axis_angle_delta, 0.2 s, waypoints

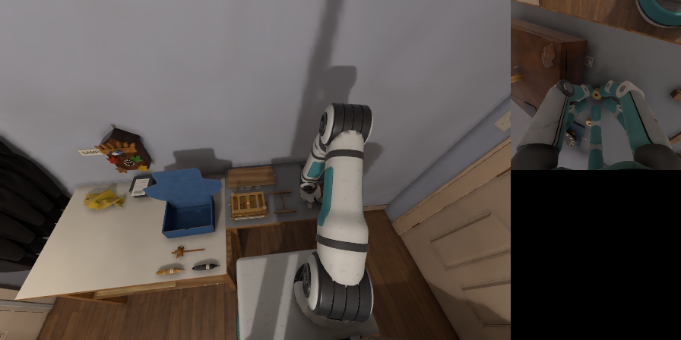R 507 -185 912, 12 -32 -94, 66 74 -17, 26, tips 0 -21 146, 20 -6 146, 12 17 147, -12 17 147, -21 -6 147. Base. Camera 18 178 1829, 62 -7 -78, -11 -99 0

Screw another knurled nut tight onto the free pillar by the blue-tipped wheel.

position: 0.1 -0.3 -1.0; rotation: 0.48 -0.32 -0.82 0.1; gripper: 2.2; thumb: 0.0 0.1 0.0; index: -0.2 0.0 -0.1; middle: -0.2 -0.2 -0.1; ring: 0.2 -0.3 -0.2; little: 0.3 0.0 -0.1
base: 0.0 0.0 0.0
